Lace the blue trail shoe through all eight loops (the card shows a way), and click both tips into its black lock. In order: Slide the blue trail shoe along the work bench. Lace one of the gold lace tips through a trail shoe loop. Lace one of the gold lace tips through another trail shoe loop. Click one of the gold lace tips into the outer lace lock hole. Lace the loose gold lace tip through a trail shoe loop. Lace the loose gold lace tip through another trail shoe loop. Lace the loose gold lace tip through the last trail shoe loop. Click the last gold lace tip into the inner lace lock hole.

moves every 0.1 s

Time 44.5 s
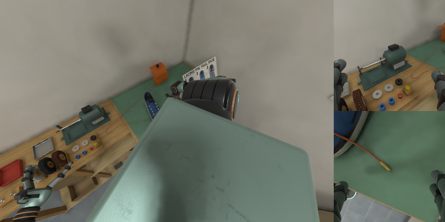C558 R517698385494600497540505592126t500426646i512573647m488573647e567596339 L367645266482519596597520514126t500575645i512426647m488426647e448629174 E438557

R499499499501482500500t500512500i500489500m500488500
R497499498503465501500t500512500i500488500m500488500
R496499498503455501500t500511500i500489500m500489500
R496500498503453500500t500507499i500490499m500489499
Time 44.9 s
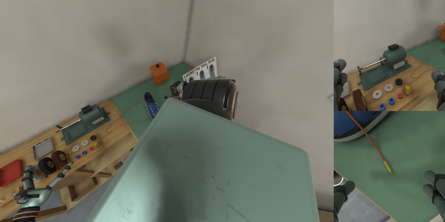C558 R516699384494600497500503600105t500438646i512560647m488560647e566597338 L367645266482519596597520514126t500575645i512426647m488426647e448629174 E438557

R496500498503453500500t500505500i500489500m500489500
R496499498503453500500t500505500i500489500m500488500
R496499498503453500500t500506500i500488500m500488500
R496499498502452500500t500508500i500488500m500488500
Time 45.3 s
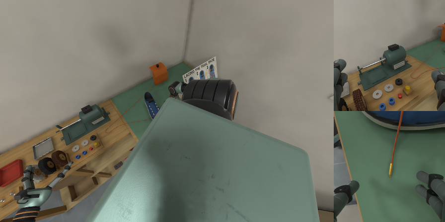C558 R514699384496600498438499578085t500445646i512548647m488547647e565599338 L367645266482519596597520514126t500575645i512426647m488426647e449629174 E438557

R496500498502453500500t500508500i500488500m500488500
R496499499502453500500t500509500i500488500m500488500
R496499498502453500500t500509500i500488500m500488500
R496499498502453500500t500509500i500488500m500488500
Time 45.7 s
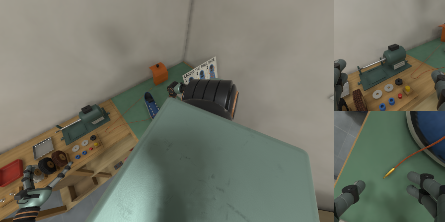C558 R512699384497600498403498523061t500455646i512534647m488533647e563600337 L367645266482519596597520514126t500575645i512426647m488426647e449629174 E438557

R496499498502453500500t500509500i500488500m500488500
R496499498501453500500t500512500i500487500m500488500
R496499499501453499500t500512500i500488500m500489500
R496499499502452499500t500512500i500494500m500495500
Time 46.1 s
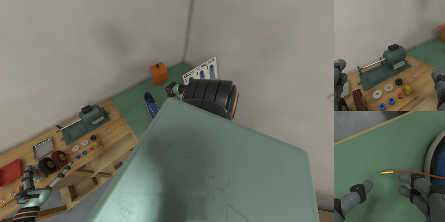C558 R510699384499600499409498458034t500468646i512519647m488519647e562602336 L367645266482519596597520514126t500575645i512426647m488426647e448629174 E438557

R495499499502453499500t500513500i500496500m500496500
R496499498501456499500t500513500
R497499498500471500500t500503499i500495499m500495499
Rt500503500i500499500m500499500
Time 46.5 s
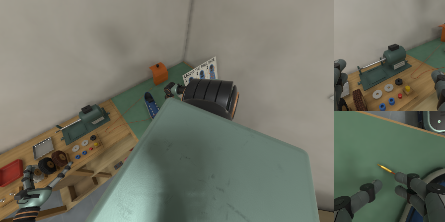C558 R508699384500600500446500416017t500481646i512515647m488515647e561604336 L367645266482519596597520514126t500575645i512426647m488426647e449629174 E438557

R500498499500498500500t500503500
Ri500501500
hold
R501502499
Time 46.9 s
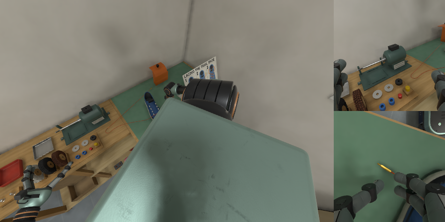C558 R508699383500600500448500415014t500484646i512515647m488515647e561604336 L367645266482519596597520514126t500575645i512426647m488426647e449629174 E438557

R500517500501501500500
R499532500
R499530498
R500517498
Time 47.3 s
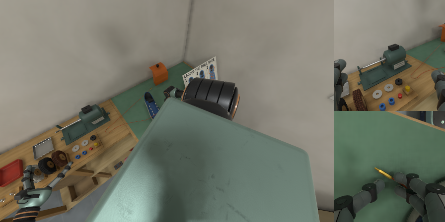C558 R508709384500600500447500415014t500484646i512515647m488515647e554611332 L367646266481519596597520515126t500575645i512426647m488426647e449629174 E438557

hold
hold
R501501499t500499500
hold
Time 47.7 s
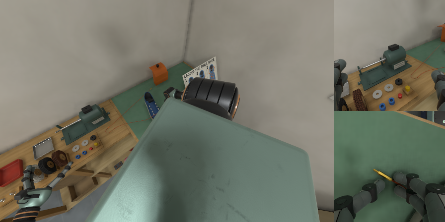C558 R508710384500600500447500415013t500484645i512515646m488514647e553612332 L367646266482519596597520515126t500575645i512426647m488426647e448629174 E438557

Rt500504500i500496500m500496500
Rm500495500
Rt500505500i500495500
Rt500505500i500495500m500495500
R501501498t500505500i500495500m500495500
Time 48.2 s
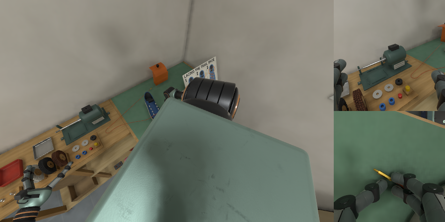C558 R508710384500600501447501415004t500489645i512510646m488510647e553612332 L367646266482519596597520514126t500575645i512426647m488426647e449629174 E438557

Rt500505500i500495500m500495500
Rt500503500i500498500m500498500
Rt500507497i500494498m500494498
Rt500515493i500488495m500488495
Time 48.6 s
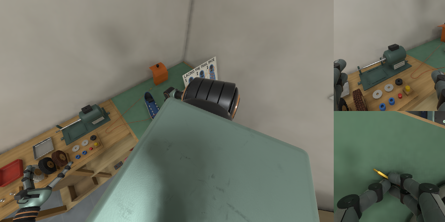C558 R508710384500600501447501415000t500494645i512506646m488505646e553612332 L367645266482519596597520514126t500575645i512426647m488426647e449629174 E438557

Rt500518490i500485493m500485493
Rt500514492i500489494m500488494
Rt500514492i500488494m500488494
Rt500515492
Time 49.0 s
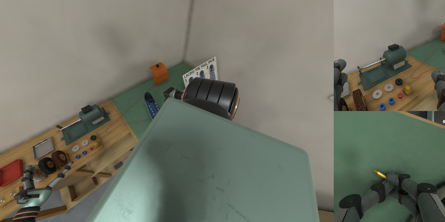C558 R508710384500600500447500415000t500498643i512503645m488502645e553612332 L367645266482519596597520514126t500575645i512426647m488426647e449629174 E438557

Rt500515491i500487493m500487493
Rt500516490
R501498499
R501486499
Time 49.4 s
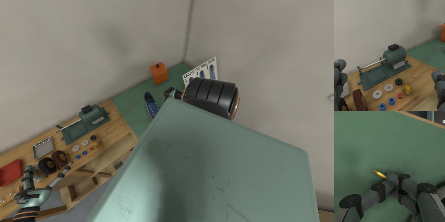C558 R508710384500600500447500415000t500498643i512503645m488502645e553612332 L367645266482519596597520514126t500575645i512426647m488426647e449629174 E438557

R501475500t500516491
R501478500
hold
R500498499
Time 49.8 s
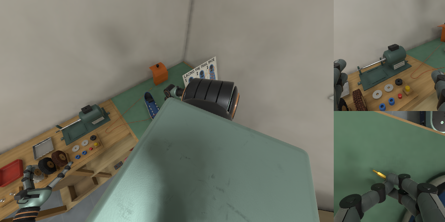C558 R508704384500600500447500415000t500498643i512503645m488502645e558607334 L367645266482519596597520514126t500575645i512426647m488426647e448629174 E438557

hold
hold
hold
R488486513504513500500
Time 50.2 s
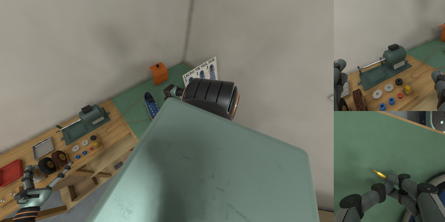C558 R508704384500600500447500415000t500498643i512503645m488502645e558607334 L367646266482519596597520514126t500575645i512426647m488426647e449629174 E438557

R476473528508526500500
R469463537510534501500
R471463536510535502500
R473461535511535504500
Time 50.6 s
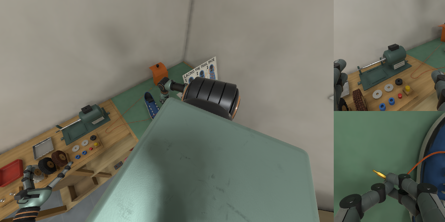C558 R498691398502599512417508445000t500498643i512503645m488502645e551607339 L367646266481519596597520515126t500575645i512426647m488426647e449629174 E438557

R475459534511535505500
R478456533512535507500
R479454533512536508500
R481454531512536509500
